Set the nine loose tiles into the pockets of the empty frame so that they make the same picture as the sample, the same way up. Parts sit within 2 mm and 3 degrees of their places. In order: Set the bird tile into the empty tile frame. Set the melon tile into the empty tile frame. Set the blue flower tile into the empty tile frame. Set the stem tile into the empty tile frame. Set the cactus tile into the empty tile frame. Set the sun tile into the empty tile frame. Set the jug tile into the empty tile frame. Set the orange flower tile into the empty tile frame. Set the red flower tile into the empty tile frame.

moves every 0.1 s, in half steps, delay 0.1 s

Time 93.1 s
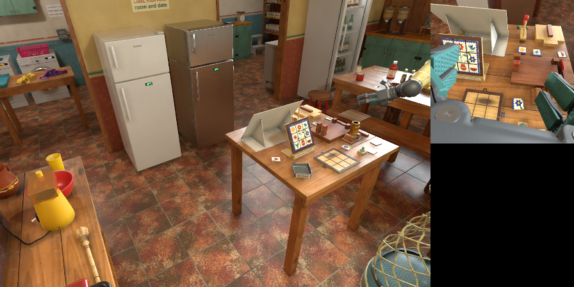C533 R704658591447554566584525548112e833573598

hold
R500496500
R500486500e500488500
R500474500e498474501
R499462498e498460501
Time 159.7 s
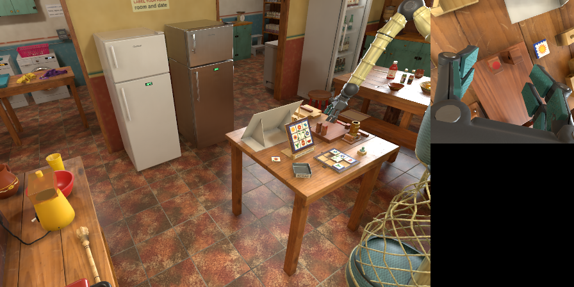C533 R684708652467592521511482598075e754546630

R485504616501466497500e455518486
R476516612496462497500e455544502
R456536602491456500500e456574524
R442560581482454501500e460604543
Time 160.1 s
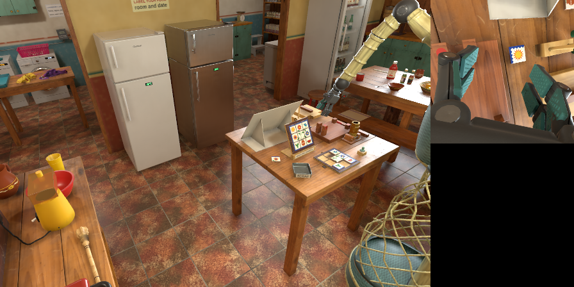C533 R680710676464593510484483597075e744555630

R433574556479456503500
R433582540480460505500e458638540
R446574523484470504500e458624523
R470560508490482503500e475588516
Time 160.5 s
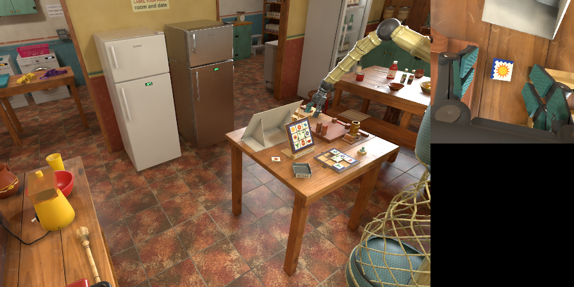C533 R667726688464592483454498589075e734582638

R488538500
R499518498
hold
hold
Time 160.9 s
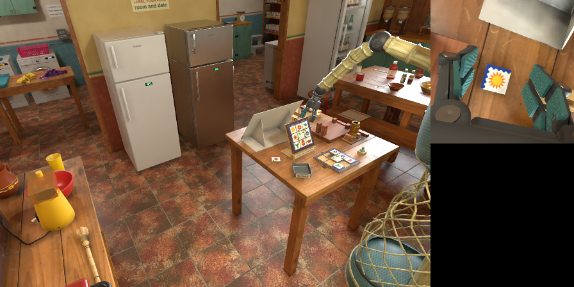C533 R664733689464591479449500586075e733588639

hold
hold
R499514498500500500494
R497532499500500500488
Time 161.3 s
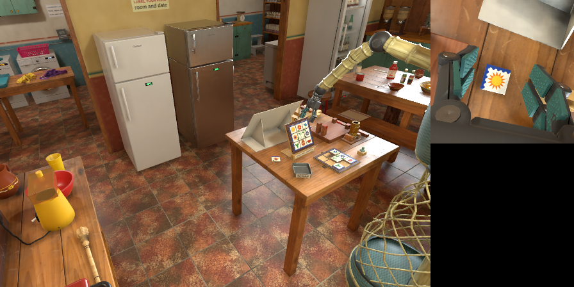C533 R664734688464591479449500586075e733589640

R497546499
R497548502
R500544500
R500530500
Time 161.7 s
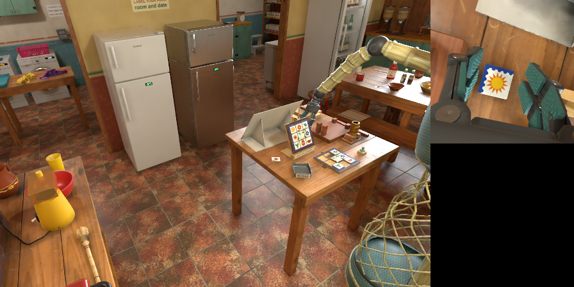C533 R664743689464591479449500586063e732598641

R499516498
hold
hold
R500498500500502500460
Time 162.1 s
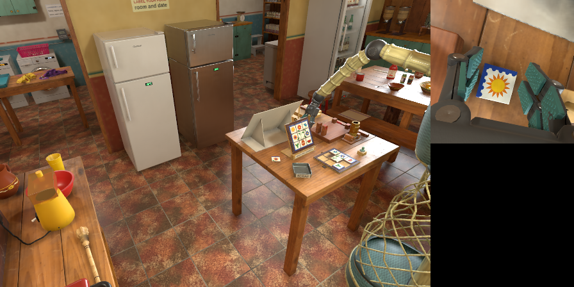C533 R663746689464591479449500586063e732600641

R500500500500500500460
R502500499500500500460
R502500499500500500460
R500500500500500500490
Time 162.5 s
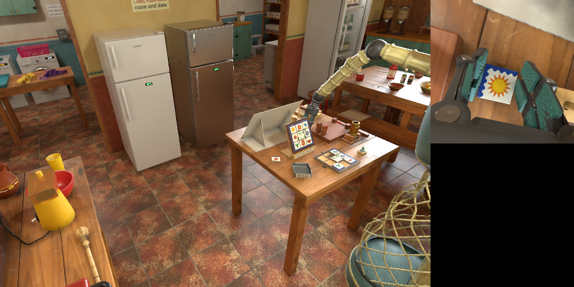C533 R664746689464591479450500586051e732599641

R500500500500500500490
R499500498500500500490
hold
hold
R500500500
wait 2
R500482500
R503458498500504500500
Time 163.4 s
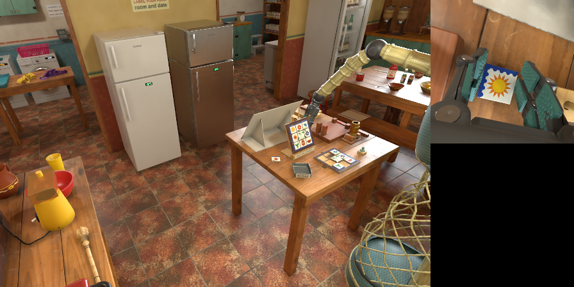C533 R664745688464591479450500586051e732598641

R516428491506514499500
R530406483512526498500e518378474
R538394479519534496500e524358461
R545394475521540497500
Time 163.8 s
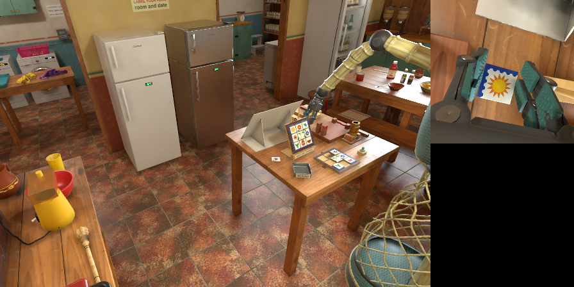C533 R668729687462592490462494592051e736575636

R549398468521544497500
R547404457519546496500
R536420434512546498500
R524440411506544499500
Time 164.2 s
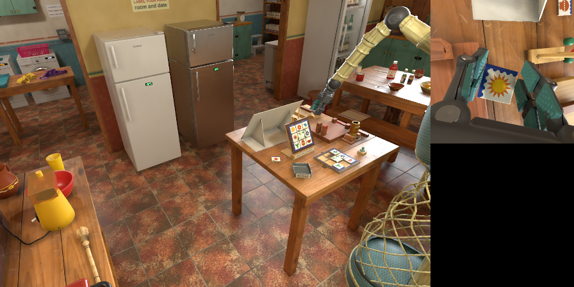C533 R678708679464592517494480598051e743549625

R511468393499538503500
R500490385494534506500
R497502385491530508500
R495502384488528507500e534506527
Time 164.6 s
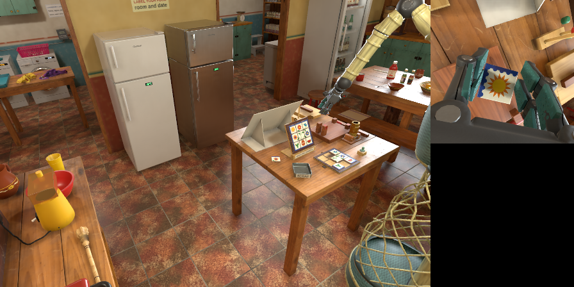C533 R679702656468591526522480596051e752542626

R493500380486526508500e524512526
R490500380484526509500e516518525
R487508383484528509500
R485522387486530508500
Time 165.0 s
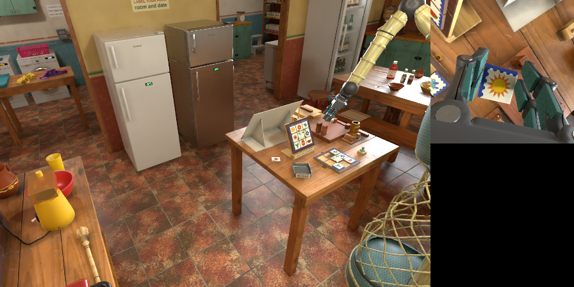C533 R678702630468591524542491590051e755546631

R474536396491532505500
R464552403494534501500
R456564410496534497500e405572482
R454572418500534496500e398582473
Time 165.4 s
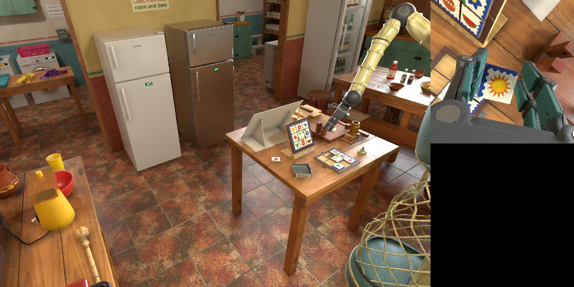C533 R670713606473592527566497575051e740560631

R454576422501536497500e396582462
R456574426501536497500e401584454
R462570436503530496500e417578457
R470564450501522497500e437568464
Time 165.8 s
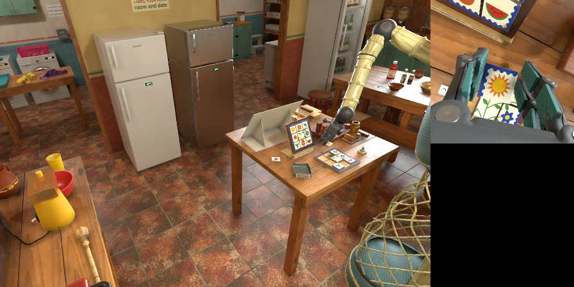C533 R661729591484593534582494556051e719577622

R483556470499512498500e459556480
R494544490500504500500e477542492
R501524497
hold
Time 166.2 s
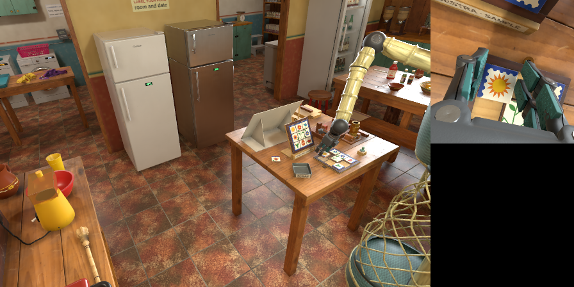C533 R658738587486593535586493551051e713587619

R499498498500500500500
R500498500
hold
R501506502
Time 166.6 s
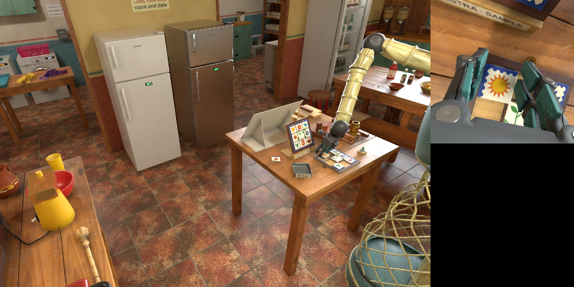C533 R658738587486593535586493551051e713586619

R500514500
R501516497
R502512499
R501508502
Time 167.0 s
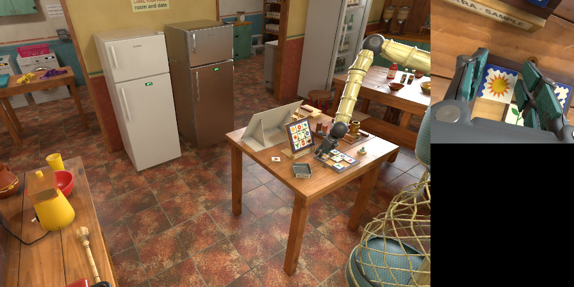C533 R658741587486593535585493552051e712589619

R500504500
R500502500
R498500501
R496500500
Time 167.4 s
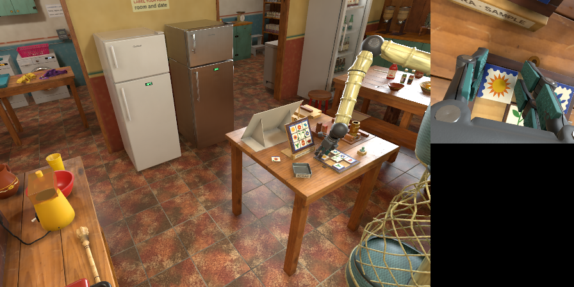C533 R658742587486593535585493551051e712589619

R497500499501500502500
R500500500502500508500
R502502499504500511500
R502502499503500510500
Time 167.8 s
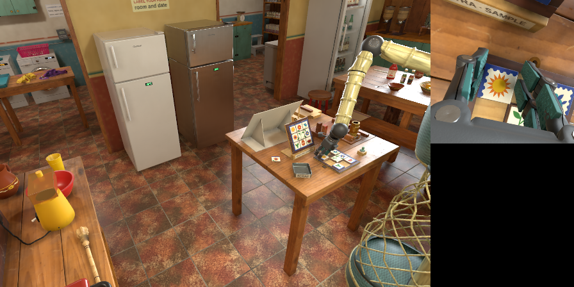C533 R658742587483592536586496551051e712590619

R502502499502500508500
R502500499
R502500499
hold
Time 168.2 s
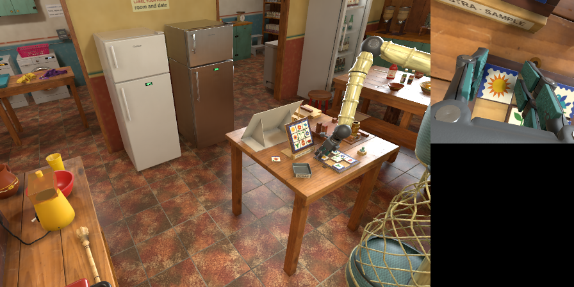C533 R659743587479590537586499551051e712590619

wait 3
R502500499
hold
hold
R500500500
hold
R500500500500500500514
R500500500500500500509
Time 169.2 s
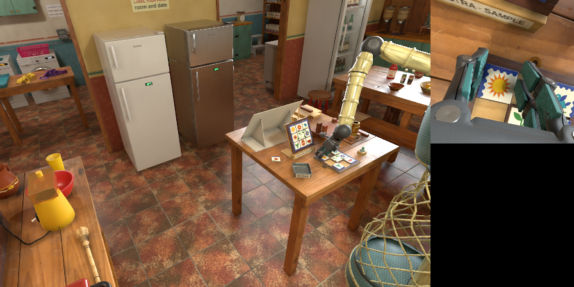C533 R659743587479590537586499551055e712590619

Re505504509
hold
R500496500
R500480500
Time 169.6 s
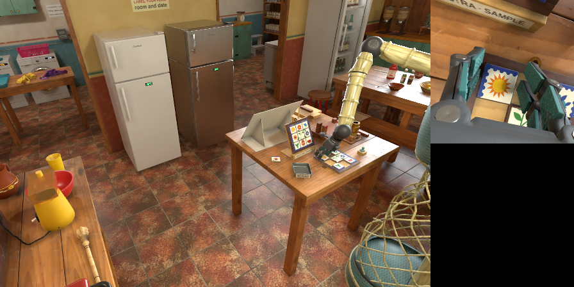C533 R659743587479590537586499551060e712591620

R503456505498498501500
R507430526495494503500e546434525
R513410548494490506500e572418542
R517402564492486507500e593410551
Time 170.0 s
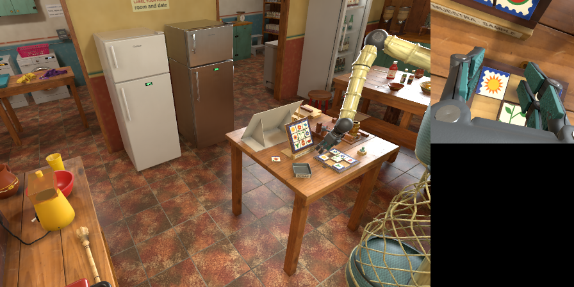C533 R660729592475591534584502555060e721578625

R518402570491484508512e604410550
R519404572490484506500e608412541
R520404573491486505540e604414526
R519404574495486503532e598412512
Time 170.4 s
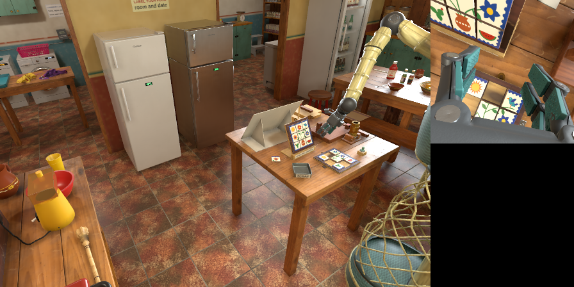C533 R665706610467591524576511564095e744559633

R519404574498488501528
R519402574502490499500
R519404572505492497500e566412466
R519404572510494497500e562422463
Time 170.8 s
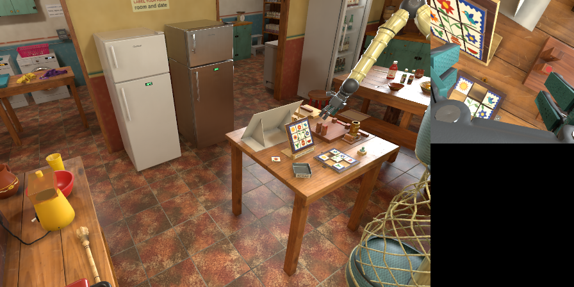C533 R670685625465591523571509570112e761540629

R520404573511496496500e563432465
R519404574510494497500e572446481
R520404573509494495500e583462497
R520406573508494498500e590476509
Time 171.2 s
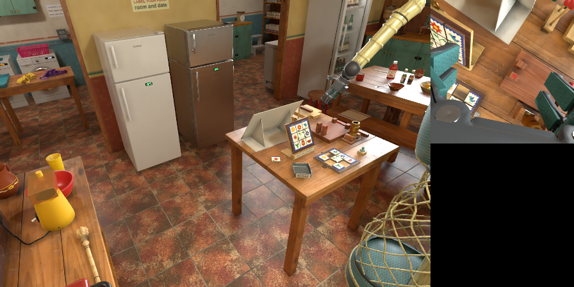C533 R674664641466590528568502574112e777528625

R518412568506492499500e587488516
R513432552504494500500e569496516
R509454536503496498500e544500510
R505478518e521500504
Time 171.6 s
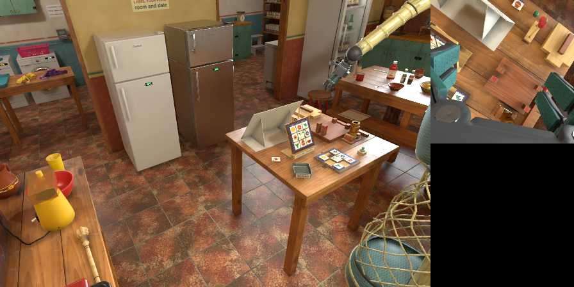C533 R677652651465589529565500576112e792526628

hold
hold
hold
hold
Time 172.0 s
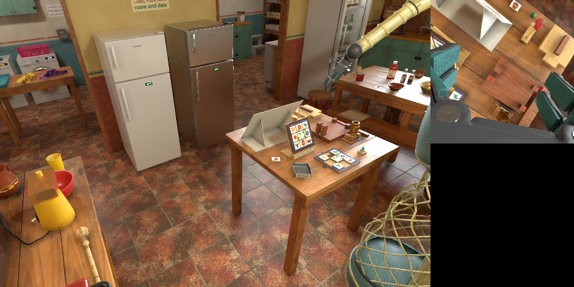C533 R677651652466589529564500576112e793526628

B500500503
B500500508
B500500514
B500500520
R496500497 B500500526
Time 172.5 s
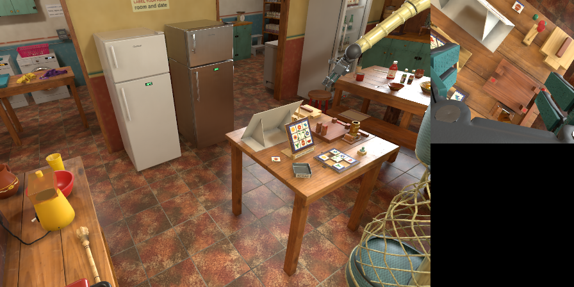C533 R673651649465589528562500578112e788526628

B500500531
B500500536
B500500542
R497500499 B500500547
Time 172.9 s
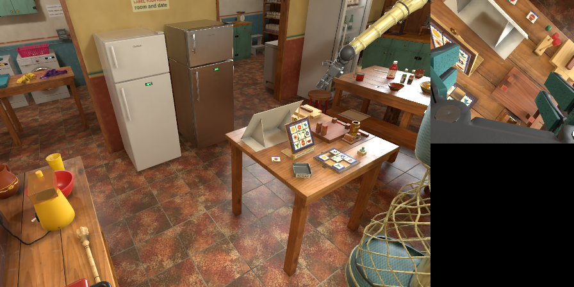C533 R657651638462589525554500584112e773526629

B499500552
R498500497 B499500557
B500500562
B500500565
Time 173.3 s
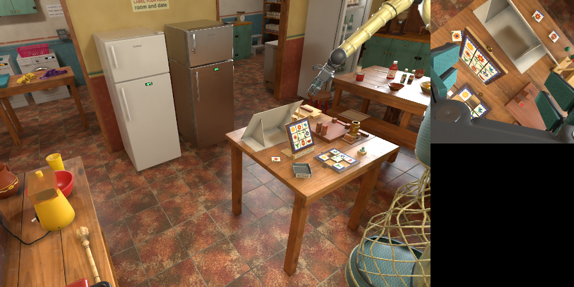C533 R632651613458589517538500593112e749526626

R497500499 B499500568
B499500572
R501498497 B499500576
B499500578
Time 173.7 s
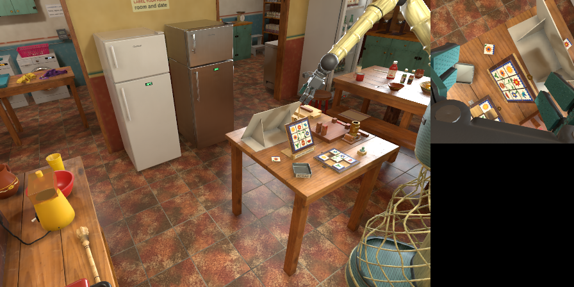C533 R612651584456589509520500598112e721526617

B500500581
B500500583
B499500584
B499500585
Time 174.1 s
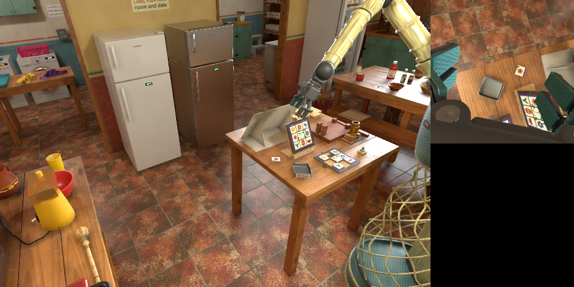C533 R593651536455589497493500600112e692526599

B499500587
B499501587
R501500497 B499501587
B499501586
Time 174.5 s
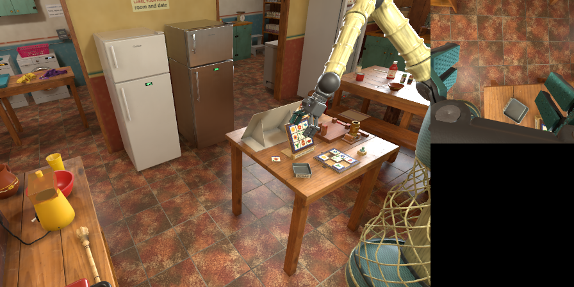C533 R588651493457589487470500595112e667526574

B499501586
B500501585
B500501583
B499501580
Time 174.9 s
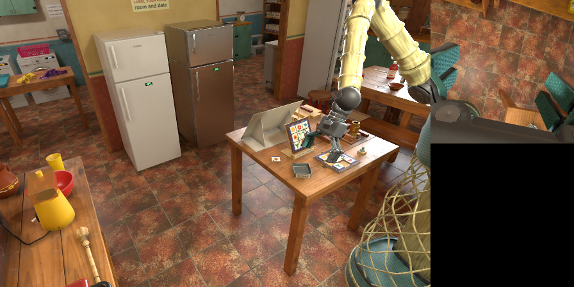C533 R594651444462589476447500585112e650526543

B499501579
B499501577
B499501573
R500500500 B499501570
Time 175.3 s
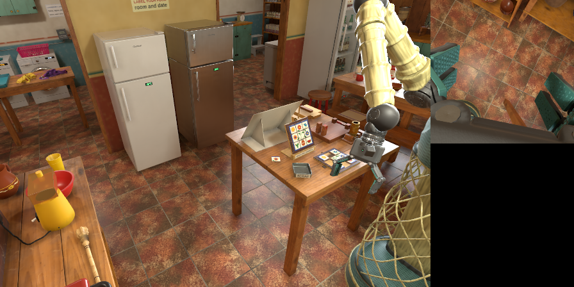C533 R610651403468589468429500570112e642526513

B499501566
B499501562
R501498502 B499501558
B499501553
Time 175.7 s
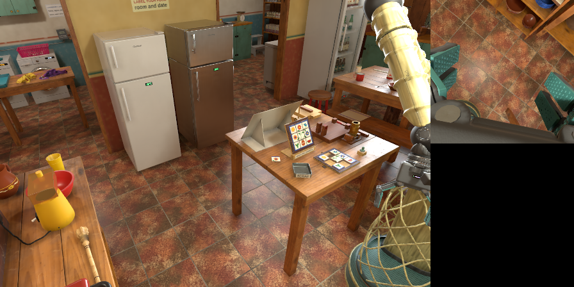C533 R630651372475589463416500555112e640526487

B499501548
R499500503 B499501543
B500501538
B500501533
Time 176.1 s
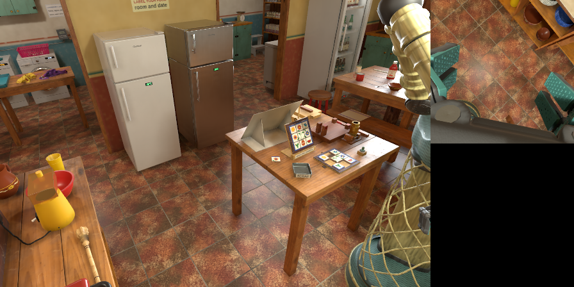C533 R648651353480589460410500543112e642526469

B499501526
B499501521
R499498503 B500501516
R497498504 B500501510
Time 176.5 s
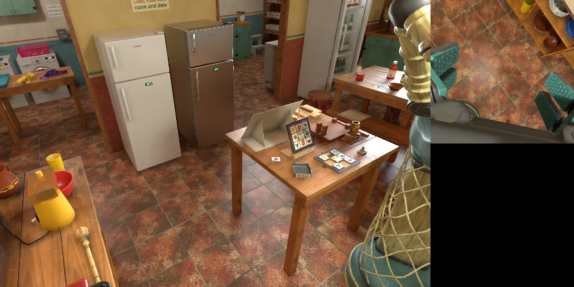C533 R659651344484589458407500536112e643526460

R498500501
hold
hold
hold
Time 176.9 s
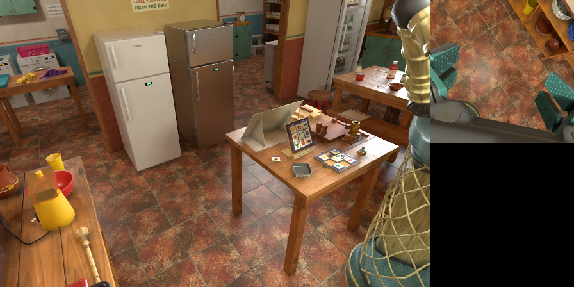C533 R660651343484589458406500535112e643526460

hold
B500500500
B502500499
B505500496
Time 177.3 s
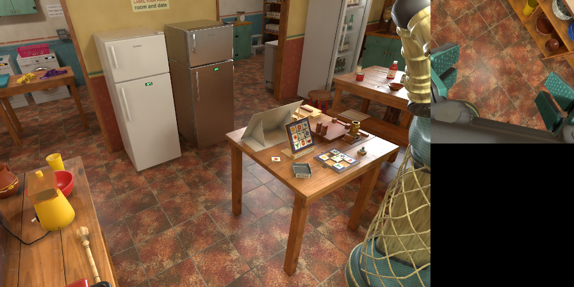C533 R660651343484589458406500535112e643526459

B509500491
B513500486
B517500482
B521499478
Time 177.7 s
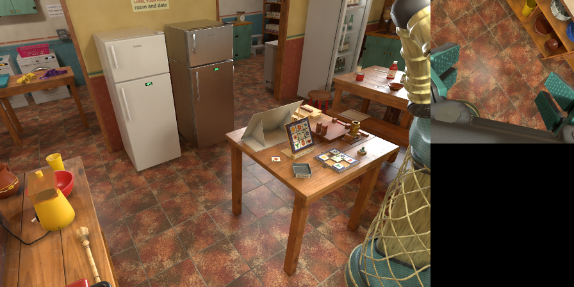C533 R656651341483589458407500536112e640526458

R498500501 B525499474
B528499471
B531498467
B535498463
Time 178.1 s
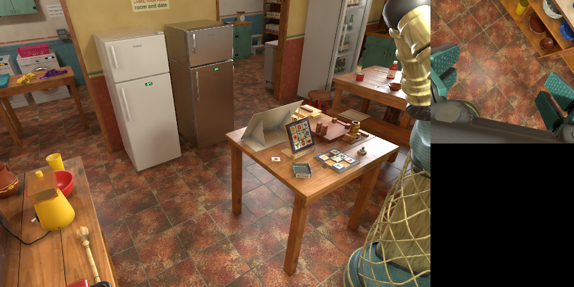C533 R638651339481589459409500542112e631526457

B539498462
B542497460
B545497458
B548497459
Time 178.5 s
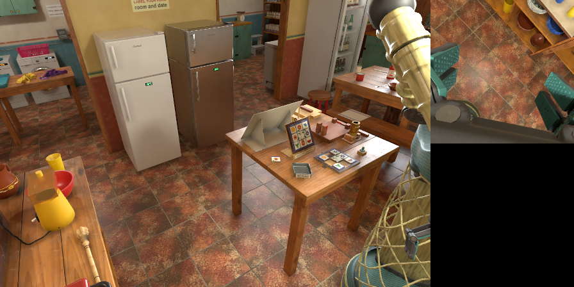C533 R616651340477589461414500551112e619526458

B551496458
B553496456
R498500501 B555496456
B558496456
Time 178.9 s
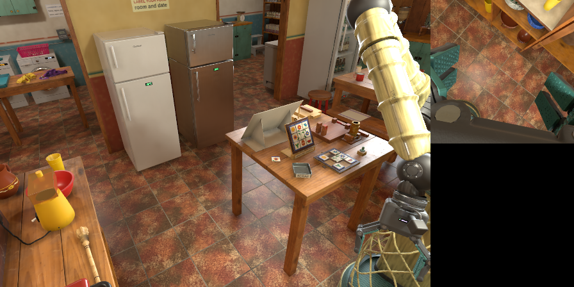C533 R586651344472589465421500561112e603526461

B561496455
B562496453
B564496452
B565496451
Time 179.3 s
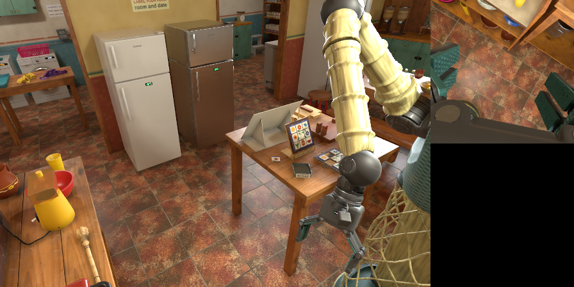C533 R546651354467589470432500574112e584526466

B566496450
B568496449
B569496448
B569496447
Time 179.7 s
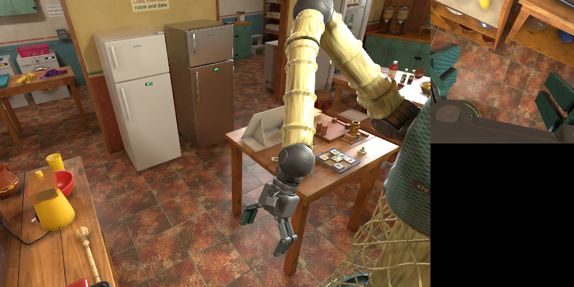C533 R514651367463589475443500582112e565526474

B570496447
B570496446
B570496446
B570496446
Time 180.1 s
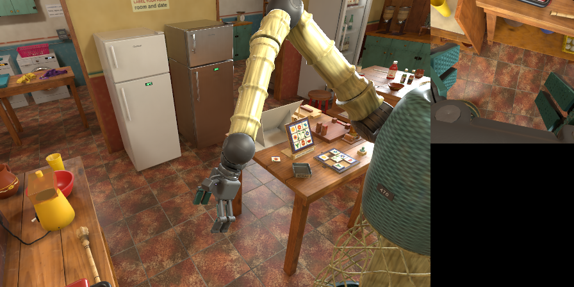C533 R479651389459589481458500591112e547526485

B570496447
B569496447
B568496448
B567496450
